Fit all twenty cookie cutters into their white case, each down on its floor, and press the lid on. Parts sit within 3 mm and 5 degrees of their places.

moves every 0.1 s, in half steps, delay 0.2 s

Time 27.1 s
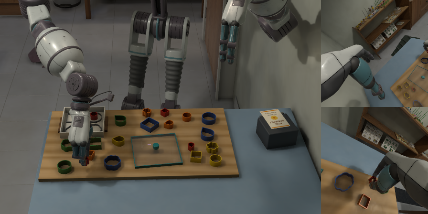C535 R438805603500600501484501401010t521536654i524577655m509555581e384712721 L558698611499600499526501597119t521513652i530370654m506370654e613723701

R500490589502492499500
R499500597502492499500
R502502599502492499500
R502502599502492499500
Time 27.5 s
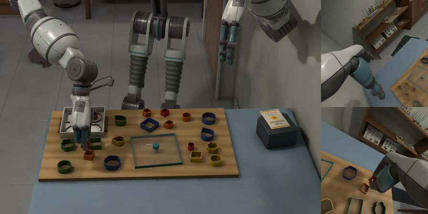C535 R439799616500600500488500401010t521536654i524577655m509556581e372709728 L558698610499600499526501597119t521513652i530370654m506370654e613723701

R502502599502490499500
R502502599502490499500e451492550
R501502597502492499500
R500502582502494499500
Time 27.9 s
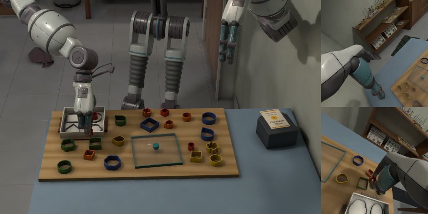C535 R439799636500600500494500400010t521536654i524577655m509556581e360709739 L558698610499600499526501597119t521513652i530370654m506370654e613723701

R500508568504494499500
R500516544
R502524525
R502532512
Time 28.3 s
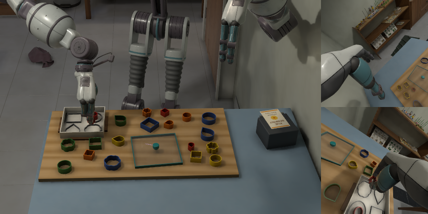C535 R439799654500600500499500400010t521536654i524577655m509556581e352708748 L558698611499600499526501597119t521513652i530370654m506370654e613723701

R501530504
R501518502
R500506500500498500500
hold
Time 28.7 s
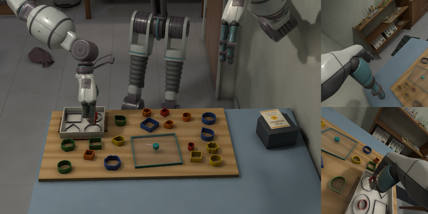C535 R439805657500600501500501400010t521536654i524577655m509556581e352711750 L558698610499600499526501597119t521513652i530370654m506370654e613723701

hold
hold
R497502499502500499500
R497504497503500497500
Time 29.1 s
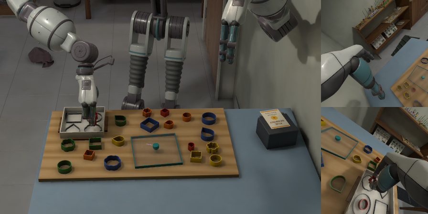C535 R439805658500600501501501400010t521536654i524577655m509556581e352711750 L558698611499600499526501597119t521513652i530370654m506370654e613723701

R497504497
R499504498
R501506502
R501510502
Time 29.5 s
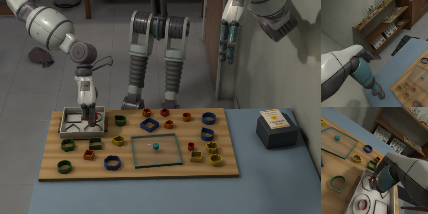C535 R439806657502600503501503400010t521536654i524577655m509556581e352711750 L558698610499600499526501597119t521513652i530370654m506370654e613723701

R500512500t502507498i501494499
R500510500
R500510500
R500510500
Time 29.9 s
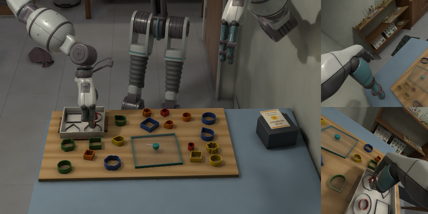C535 R439808657502600503501503400009t522537653i524577655m509556581e352712750 L558698611499600499526501597119t521513652i530370654m506370654e613723701

R500512500
R500512500
R500512500
R500510500
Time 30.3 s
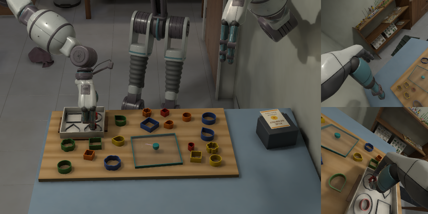C535 R439810657502600503501503400009t522537653i524578655m509556581e353713750 L558698611499600499526501597119t521513652i530370654m506370654e613723701

hold
hold
hold
Rt500503499i501496499
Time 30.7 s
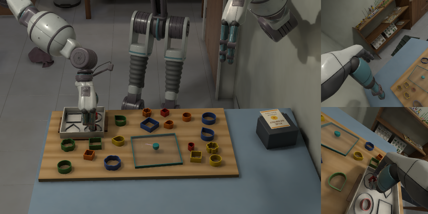C535 R439812657502600503501503400009t522537653i524578655m509556581e353715750 L558698610499600499526501597119t521513652i530370654m506370654e613723701

Rt499500500i500499500
Rt500499500i500501500
hold
Rt501499500i500501500
Ri500502500
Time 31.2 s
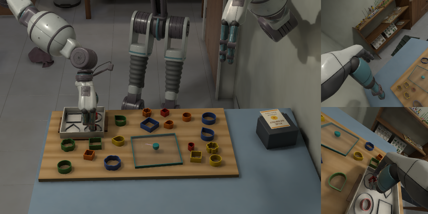C535 R439812657502600503501503400011t522536653i524578656m509556581e353715750 L558698610499600499526501597119t521513652i530370654m506370654e613723701

Rt500496500i499504500
Rt500497500i499504500m500500502
Rt499498500i499503499m500498505
Rt500501500m500499504
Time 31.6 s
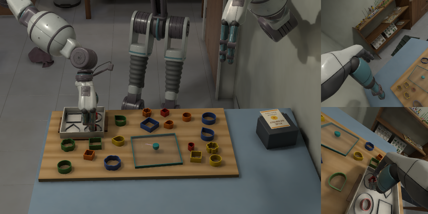C535 R439812657502600503501503400014t522534653i523581656m509556581e353715750 L558698611499600499526501597119t521513652i530370654m506370654e613723701

Rt499501500m500497505
Rm500498505
Rm500499504
Ri500499500
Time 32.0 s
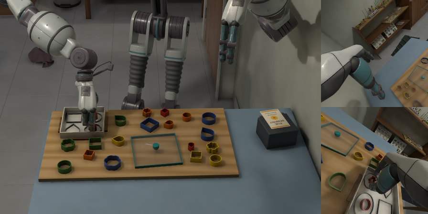C535 R439812657502600503501503400015t522533653i523584655m509554586e353715750 L558698611499600499526501597119t521513652i530370654m506370654e613723701

Rm500501502
R500490500t500496500i500503500
R500472500m499501502
R503456501t500497500m499501502
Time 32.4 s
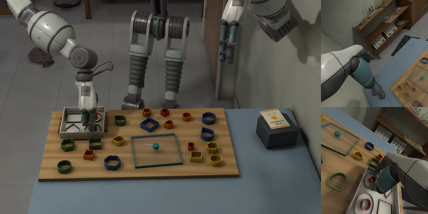C535 R439812657502600503501503400015t521533653i523583655m509553591e353715750 L558698610499600499526501597119t521513652i530370654m506370654e613723701

R508452504500498500500e492468496
R523458511500492500500
R544464517500486500500
R568478528502480499500
